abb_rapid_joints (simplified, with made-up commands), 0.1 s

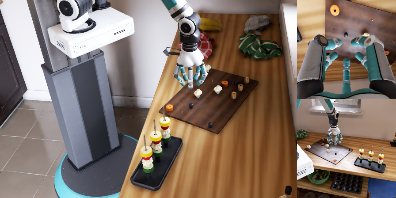R joints -27 34 109 0 36 -38, 510 230 964, 0 0 -100, 42 91 0, 46, tips 0 -31 147, 30 -10 147, 18 26 147, -18 25 147, -30 -10 147. Torso joints 780. Base. Camera 1431 -606 1797, -67 45 -59, 61 79 -8
MoveAbsJ [-27.0,34.1,109.3,-0.4,36.4,-38.1], v10, fine, tool0;
g_MoveTo 46.1;
Set_thumb [0.0,-30.9,146.7];
Set_index [29.7,-9.8,146.6];
Set_middle [18.2,25.6,146.6];
Set_ring [-17.9,25.0,147.0];
Set_little [-29.6,-9.9,146.8];
Set_torso [780.5];
Set_base [0.0,0.0,0.0];

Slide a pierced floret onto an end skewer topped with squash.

MoveAbsJ [-32.1,37.9,108.2,0.1,33.4,-32.6], v400, fine, tool0;
Set_thumb [0.0,-31.4,146.7];
Set_index [29.7,-9.6,146.5];
Set_middle [18.1,25.6,146.6];
Set_ring [-17.7,25.0,147.1];
Set_little [-29.5,-9.9,146.8];
Set_base [-0.1,-0.2,0.0];
